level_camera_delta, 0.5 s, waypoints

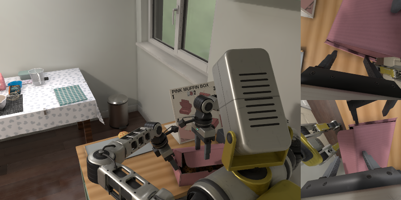R 217 657 758, 5 98 -17, -28 17 95, 69. L 99 749 802, 42 90 12, 31 -2 -95, 81. Base. Camera 1711, 0 48 88, 100 0 0

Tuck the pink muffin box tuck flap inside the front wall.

R499504503499512500491 L499510502502500502499
